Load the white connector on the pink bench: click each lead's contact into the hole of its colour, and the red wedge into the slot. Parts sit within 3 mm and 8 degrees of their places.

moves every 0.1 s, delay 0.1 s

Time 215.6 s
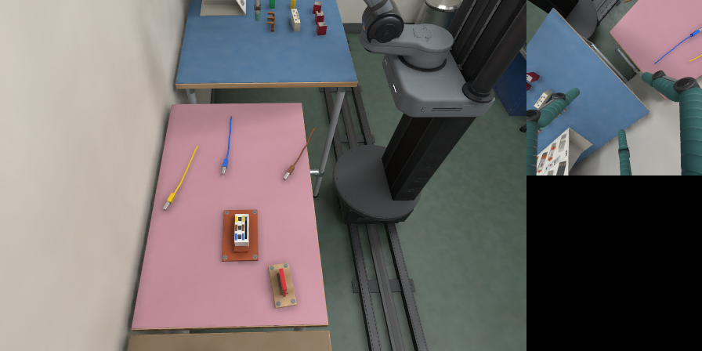C556 R499632487499600500501500400128e550588488

hold
B500504500
B500513500
B500526500
B500538500
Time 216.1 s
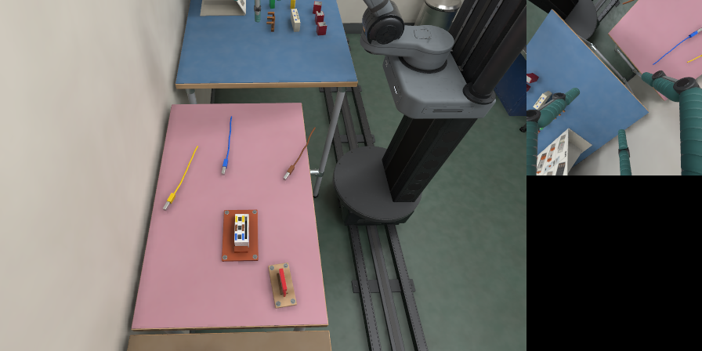C556 R499632485499600500501500400128e550588486

B499549500
B499557500
B500561500
B500563501
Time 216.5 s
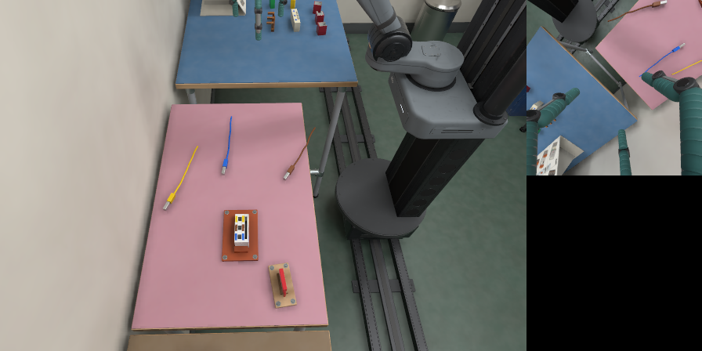C556 R499632465499600500501500400128e551588466

B499562501
B499557500
B500551500
B500542500
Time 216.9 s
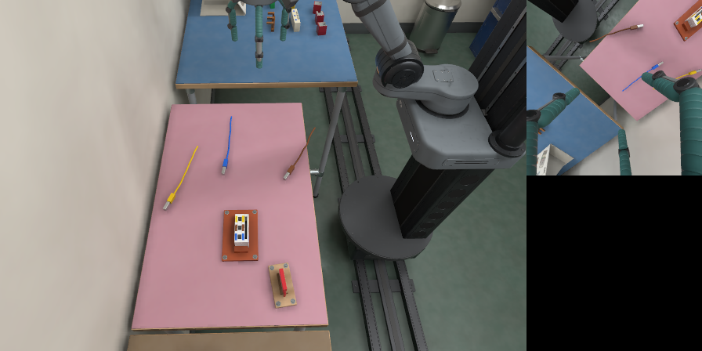C556 R500632435499600500501500400128e551588439

B500531500
B500518500
hold
hold
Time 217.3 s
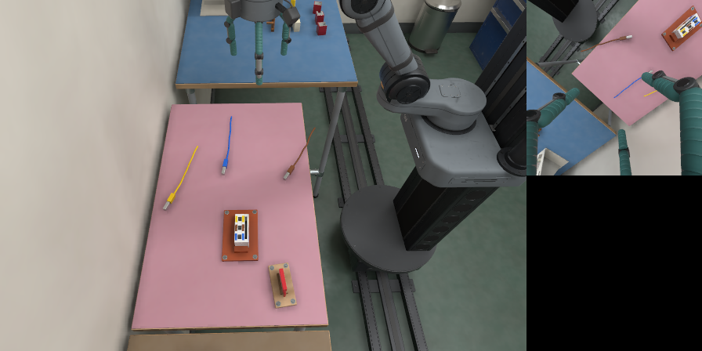C556 R500632423499600500501500400128e551588424

hold
hold
hold
hold
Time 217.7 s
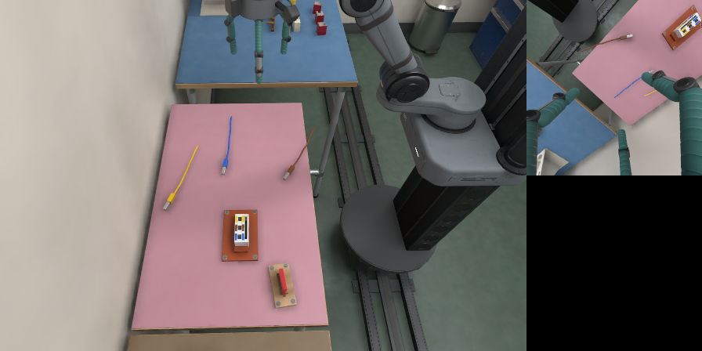C556 R500632424499600500501500400128e551588425

hold
hold
hold
R498505499497506499460
R495511497494513497460
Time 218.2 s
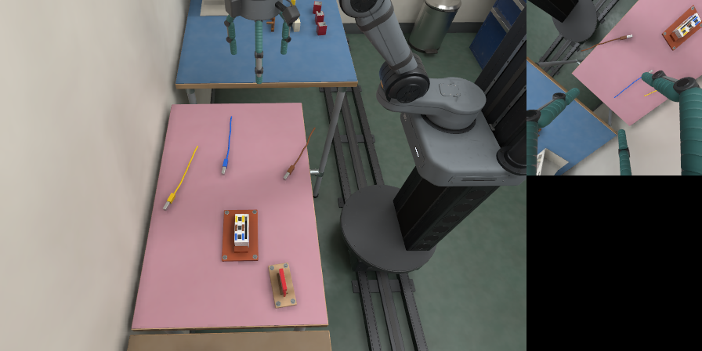C556 R500632424499600500501500400128e551588424

R492517496490521495460
R490522495487527494460
R489524495486531494460
R488525494485533493460
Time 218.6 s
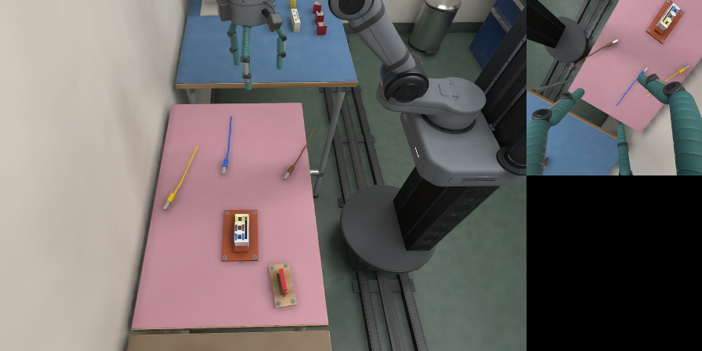C556 R497640422504599486472487405109e547592429

R487525492485533492460
R486525493485533492460
R486525493485532490460
R487525493485531488460
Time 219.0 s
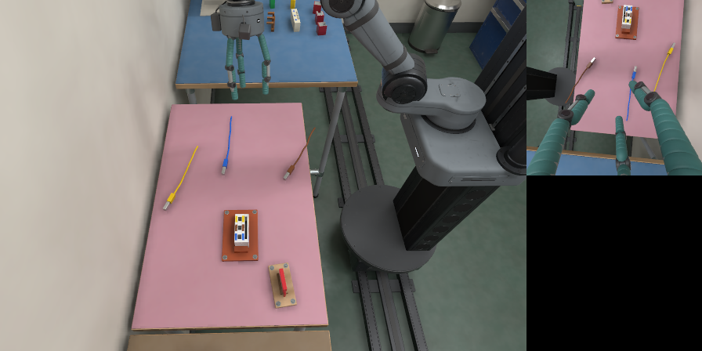C556 R491651419503593462429476434073e545594434

R487526494485530486464
R487526494485529484500
R487525494485528482500
R487525493484527480500
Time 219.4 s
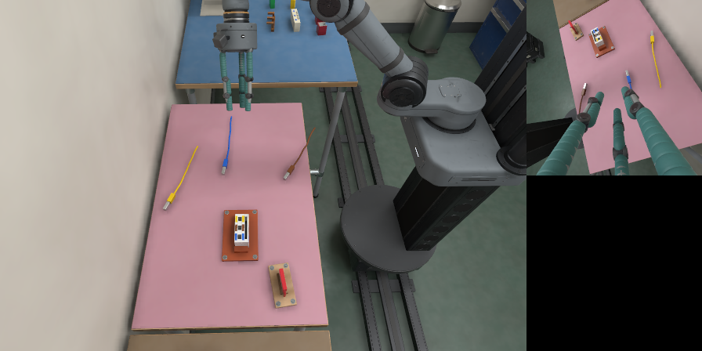C556 R486662416501581441404484477037e541601440

R486525493484526479500
R486525494484525479500
R487525495483525479500
R487525495484524479500
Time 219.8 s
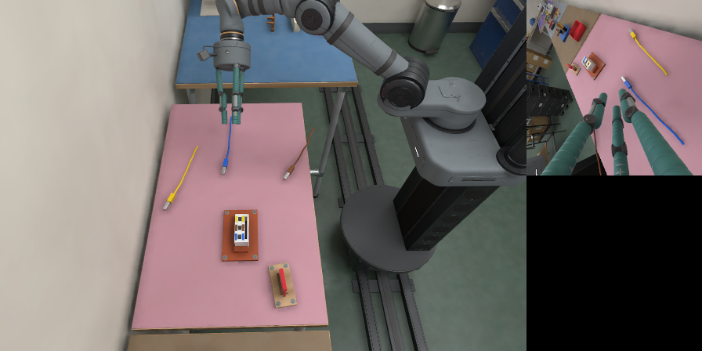C556 R480673413498564424402515516028e535614447

R490527493488518484500
R493529492493511491500
R497526492497505496500
R499520495
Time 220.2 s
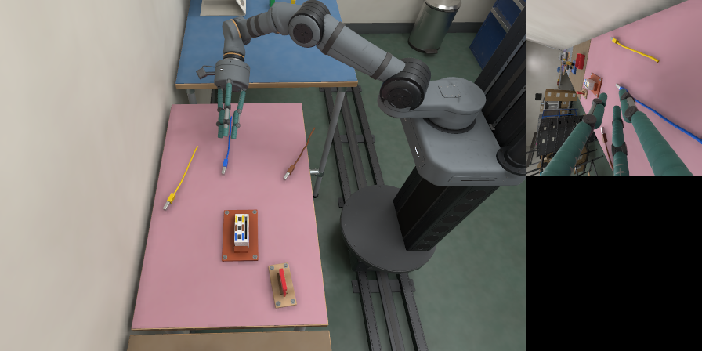C556 R476685410490550414416543535028e532625450

R500510497
R500503499
hold
hold
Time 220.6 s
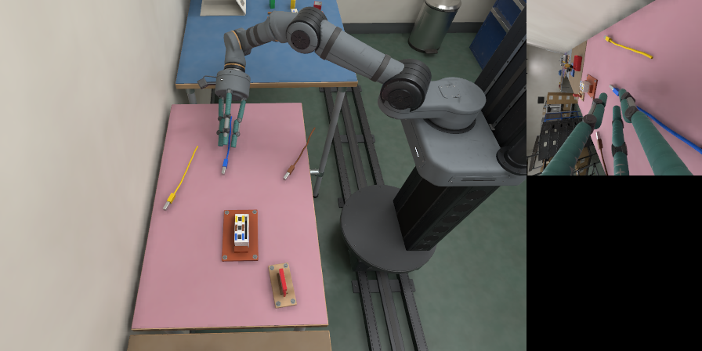C556 R476690409490550414417544535028e531628449

R500504492
R500509483
R500512479
R500512481
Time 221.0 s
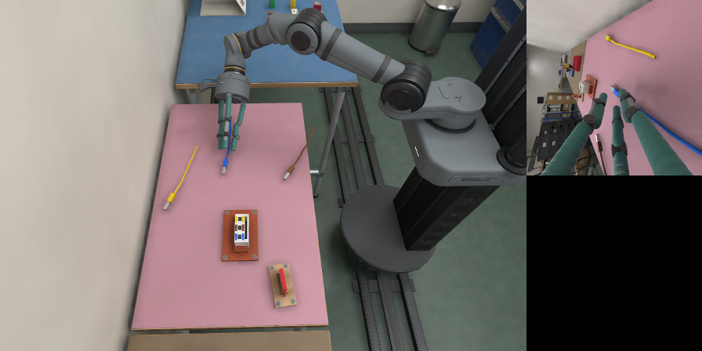C556 R476692405489550414417543535028e531628447

R499511486500501501500
R499510489
R499506494
hold
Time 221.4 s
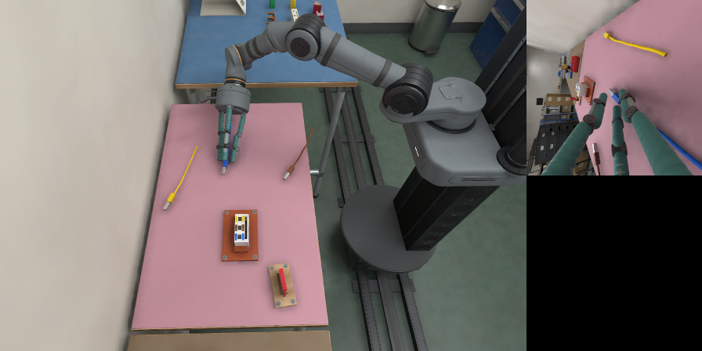C556 R475696400488549414417543536028e530629443

hold
R499507495501499500490
R500508495501499500490
R500509495500499500490
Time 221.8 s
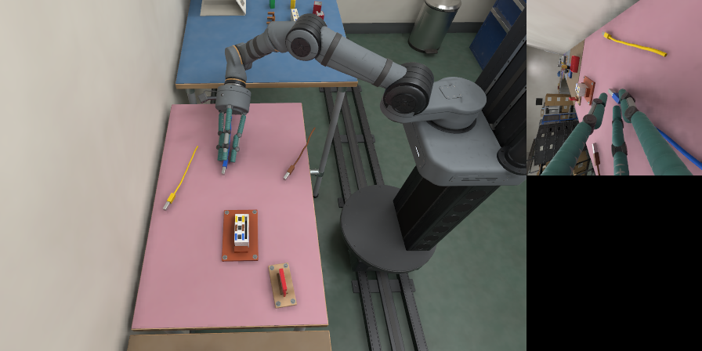C556 R475696400488550414417543536027e530629443

R498508495500500500490
R498507495500500500491
R499506495501500500492
R499506495501499500492
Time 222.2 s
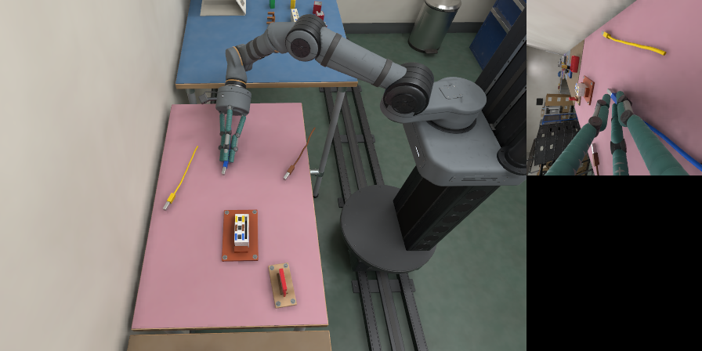C556 R475697400488549414417543536015e530630443

R499506495501499500492
hold
hold
R499496495
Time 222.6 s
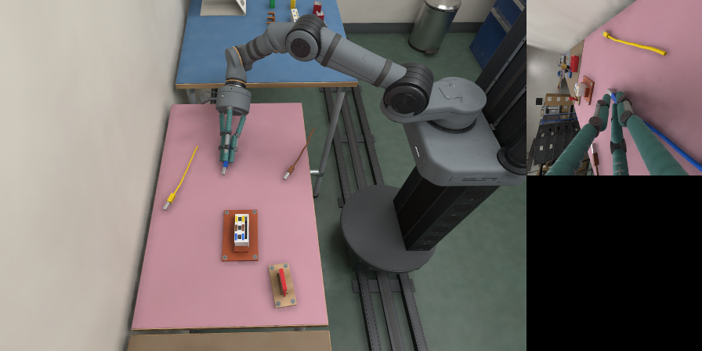C556 R475697399488550414417543536014e530630443

R499487494501499500500
R500478493502495505500
R503475492503490512500
R505479485505482522500
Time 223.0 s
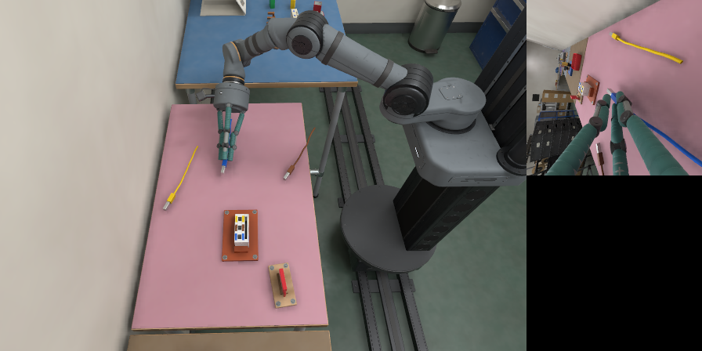C556 R475692397489551415415540534014e530625441

R506483477508475530500
R506485473509472533500
R507485474510471534500
R507485475509471534500
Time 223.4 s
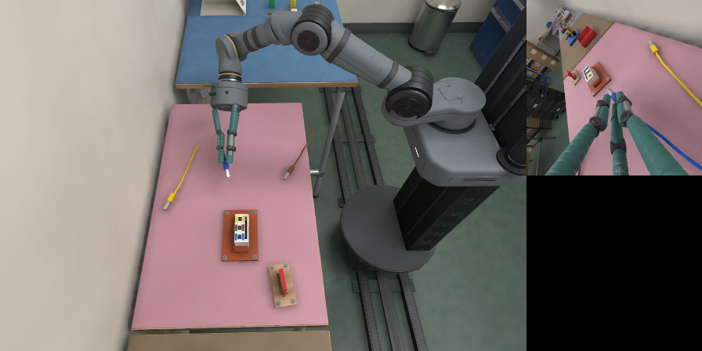C556 R478683387496559419400493499014e532617433

R506486474508471534500
R506487474508470533500
R506489474508469532500e508487473
R506491474507468531500
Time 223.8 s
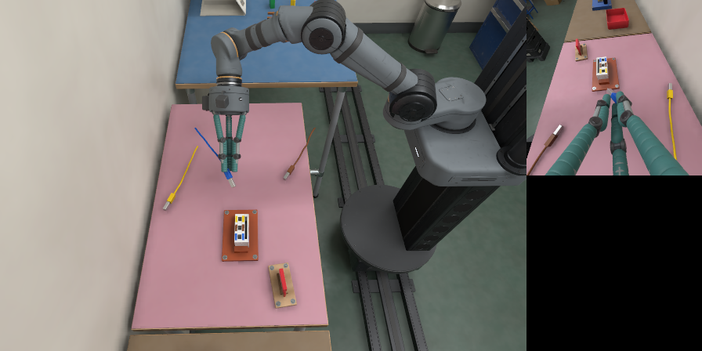C556 R481677376499568427426450455014e536608421

R506492474506467531500
R506493475506466530500
R506495475507465529500
R506497474507464528500
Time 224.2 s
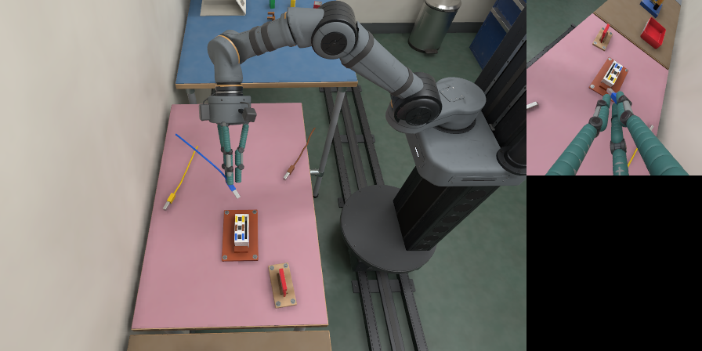C556 R483673365501575434485435426014e539603411

R506499474507463527500
R505499475507463526500
R506499475506463526500
R506500476506465525500
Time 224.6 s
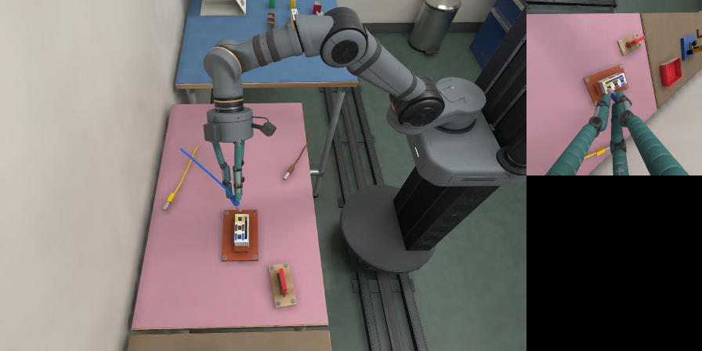C556 R486673353503583444552451430014e541601401

R505500476506468522500
R504501477505477516500
R502504478503487509500
R501505480501495504500
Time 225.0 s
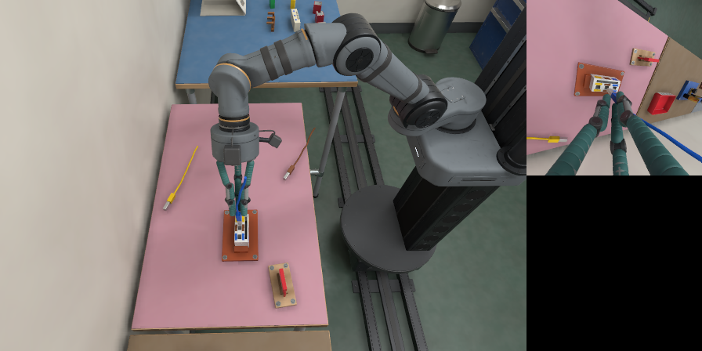C556 R488673343500588452587476456014e544599392

R500504483
R499502490
R500500497499500500500
R500500500
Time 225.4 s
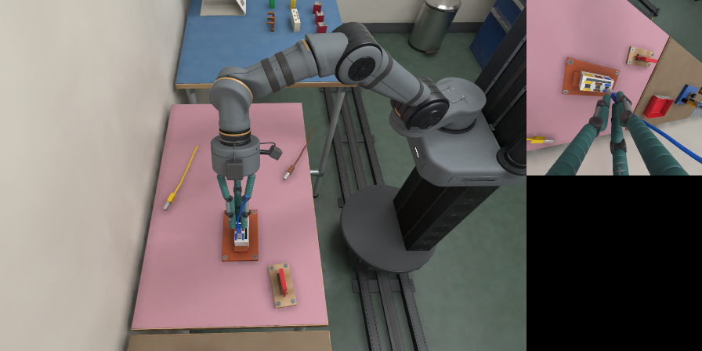C556 R488674337499588452588478458014e544600388

hold
hold
hold
hold
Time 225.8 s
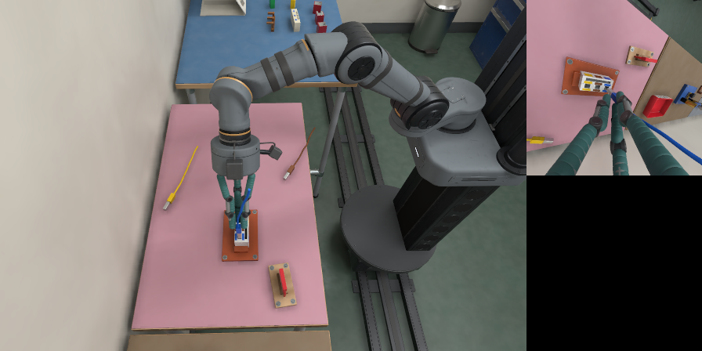C556 R488674337499588452588478459014e544600388

hold
hold
hold
R500502501499499501500
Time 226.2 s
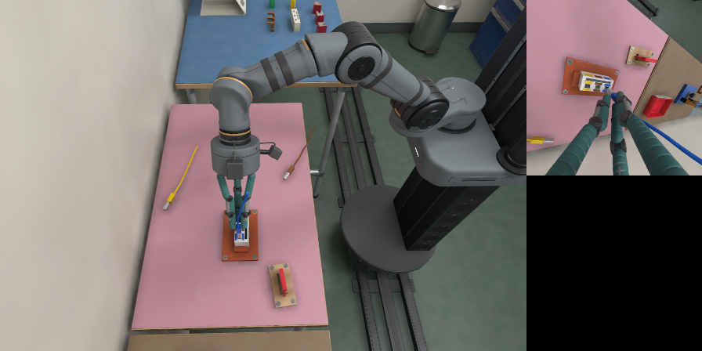C556 R488674337499588452588478458014e544600388

R500504502498499502500
R499505502
R500505500
R500506499
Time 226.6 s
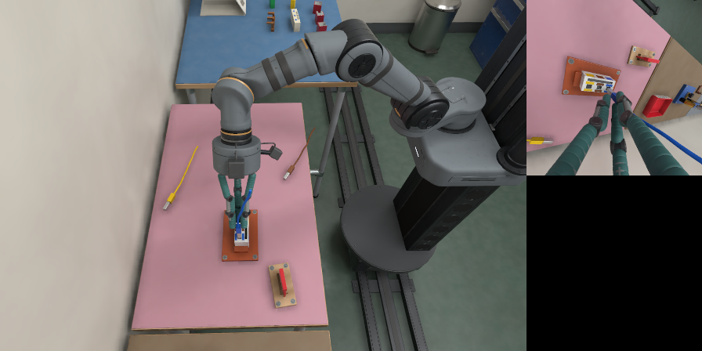C556 R488676338498587450589479460014e545600389

R500507500
R500507501
R500507500
R500504500
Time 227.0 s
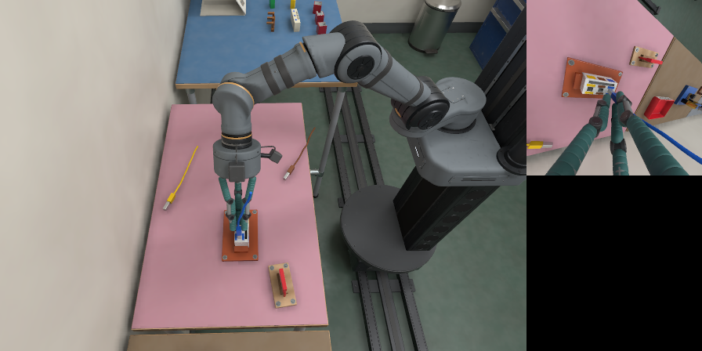C556 R488679338498587450589479460014e544600388

R500501500
hold
hold
R500504500
R500509500
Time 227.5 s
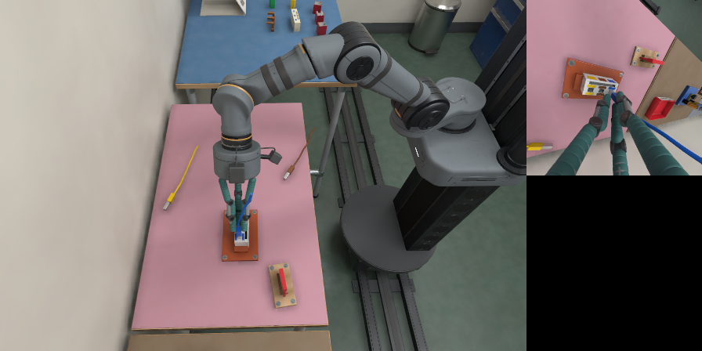C556 R488680338498587450589479460014e544601388

R500512500
R500511500
R500509500
R500513500
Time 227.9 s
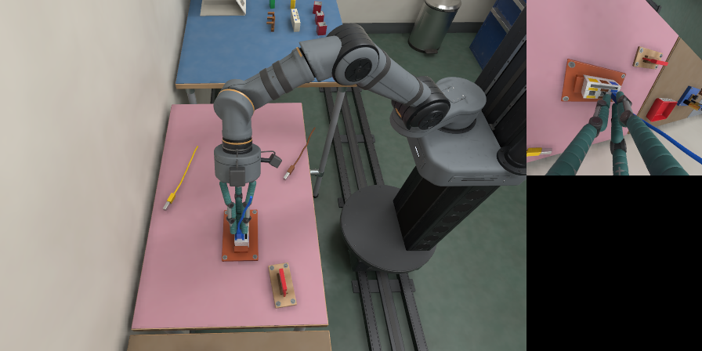C556 R488683338498586449589479460014e543602388

R500515500
R500516499
R500517499
hold
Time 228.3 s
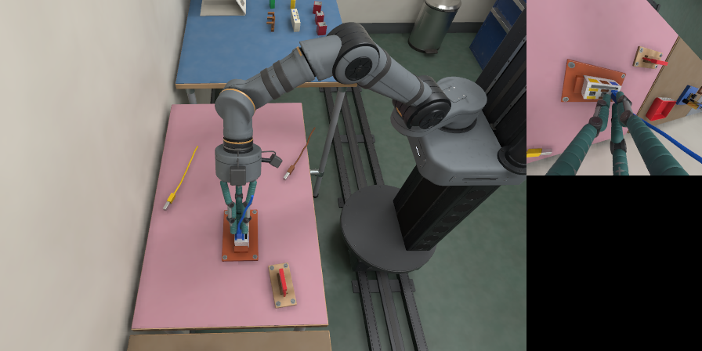C556 R488683338497585448589479460014e543602389

hold
R500510499
R500503499
R500500500
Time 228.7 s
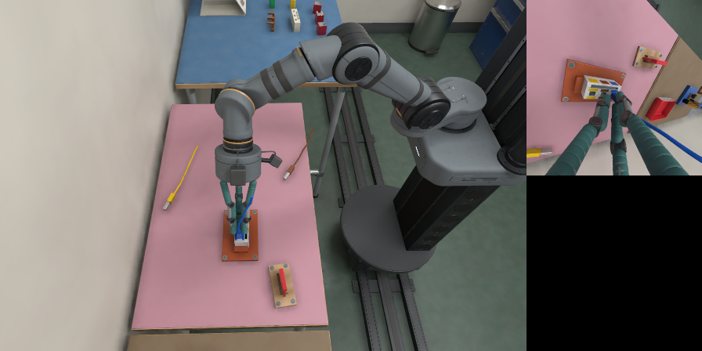C556 R488683338498586449589478460014e543602389

R500497500
R500496500
hold
hold
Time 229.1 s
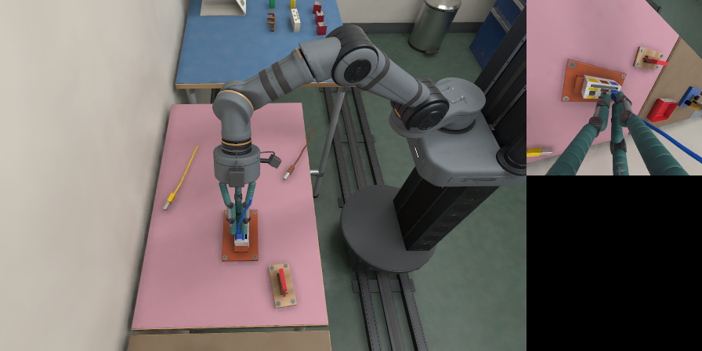C556 R488683337498587450589479459014e543602388

R500496500500499501511
hold
hold
hold
R500502501
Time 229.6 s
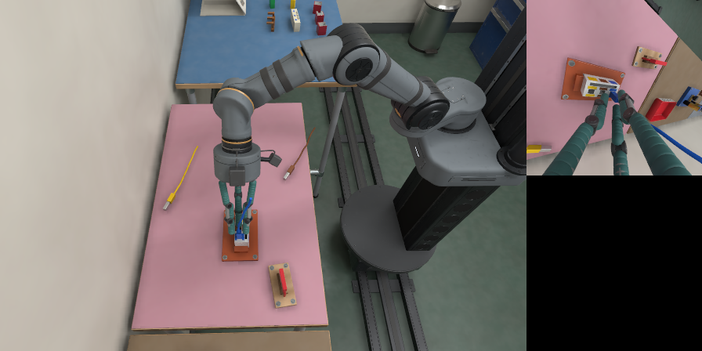C556 R488682337498587450589479460023e543601388

hold
hold
hold
hold
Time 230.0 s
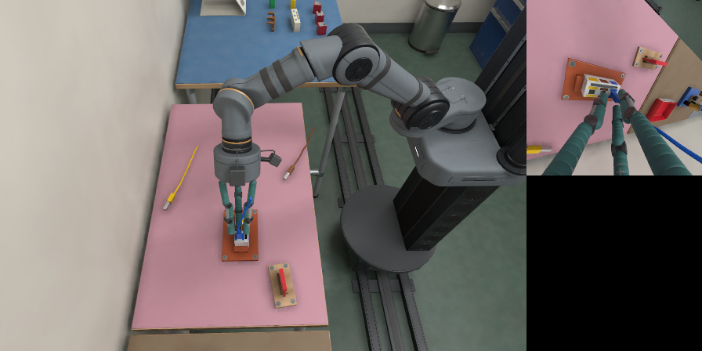C556 R488682338498587450589479460025e543601388

R500495507500500500507
R500489515500501499500e503495507
R502485524499506496500e504493512
R506486527497512491500
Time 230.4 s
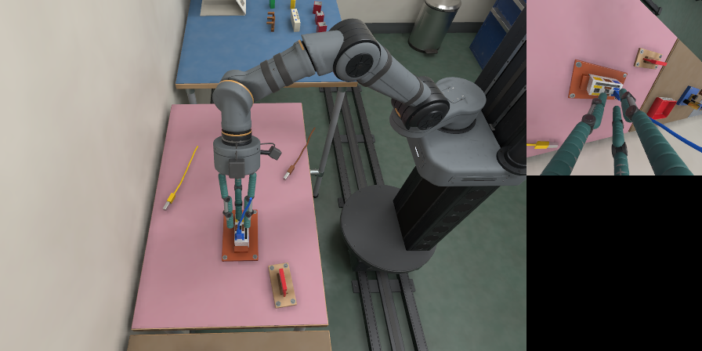C556 R488679342498587450588478459032e544600390

R511493529495523483500
R516499529493532477500
R519502527493536474500
R519502527493537473500
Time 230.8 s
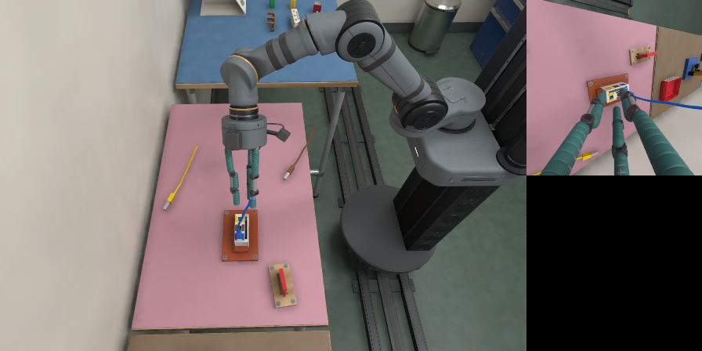C556 R493677355500582443558453433032e547596398

R518502528493537472500
R517502528493535472500
R518502528493534472500
R518502528493534471500
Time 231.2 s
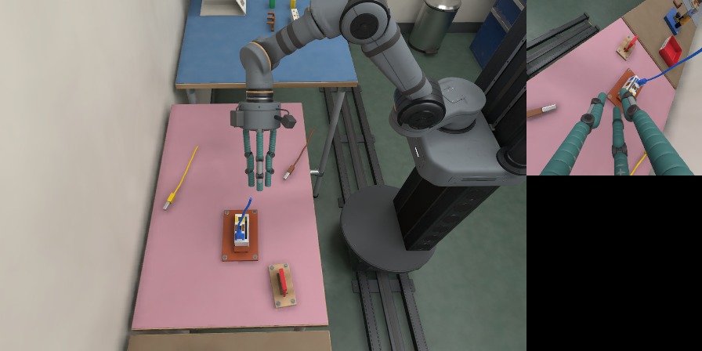C556 R501678367499575434492434425032e551592408

R518502528493533469500
R518502529492533468500
R518502528492531468500
R518502528492530467500
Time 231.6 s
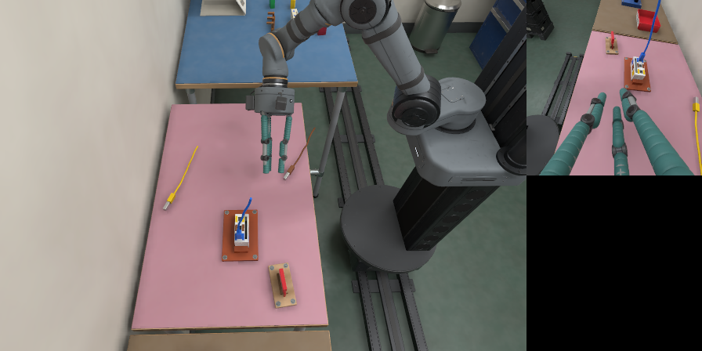C556 R509678379496567426431445454032e554590418

R518502528491529466500
R518502529490529466500
R518502529490528465500
R518502528490527465500
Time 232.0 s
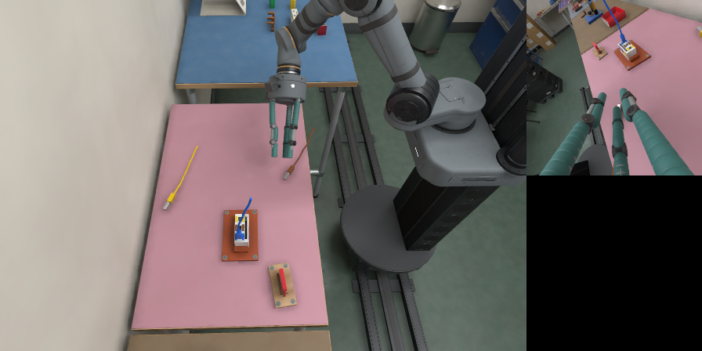C556 R517679392493559419401486498032e555591430

R517502528490527465500
R516504526490526467500
R511511516493519476500
R506519505496510486500
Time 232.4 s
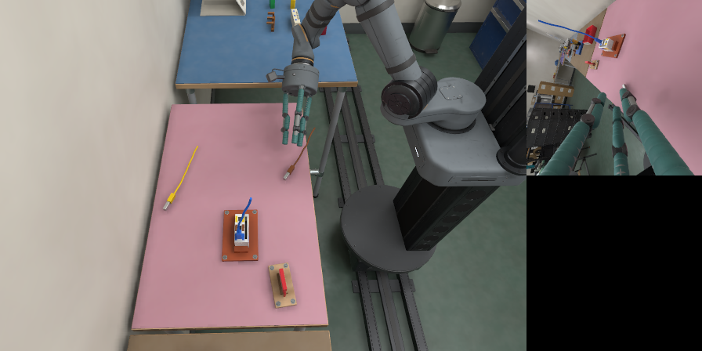C556 R523680402487551415411532532032e557594444

R502521497499504494500
R500518496
R500511498
hold
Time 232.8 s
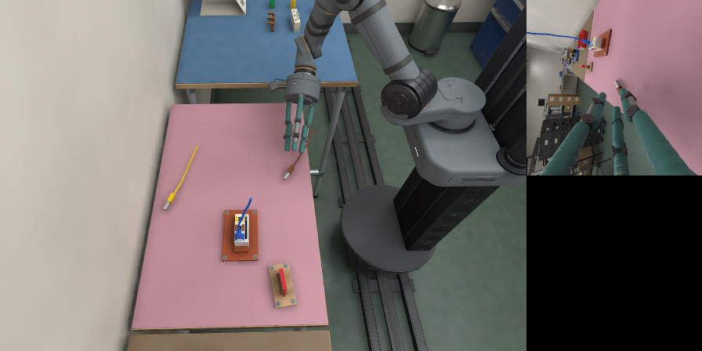C556 R525689403485549414419544539032e554599449

hold
hold
R499504492
R497509485500499500500
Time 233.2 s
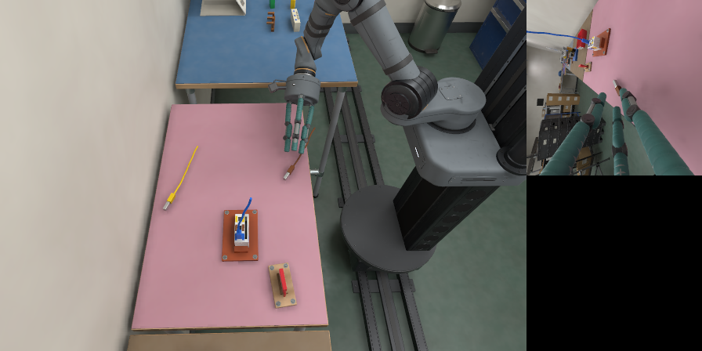C556 R525690403485550415419544539032e554600449

R497512482
R497512483500499501500e494510488
R498511486e496508489
R499509490501500500500e496506493
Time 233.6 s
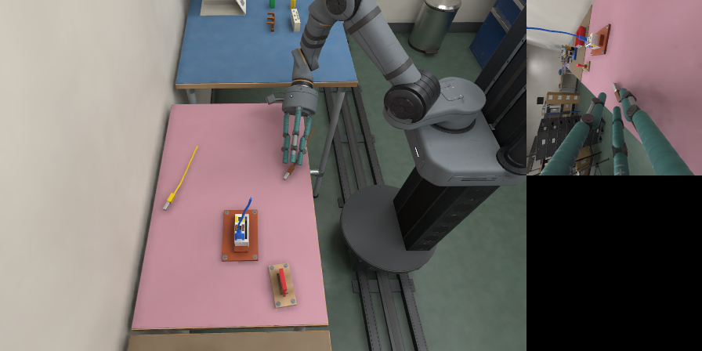C556 R523695395487549414418543538032e551603445

R499506495e497502497
hold
hold
hold
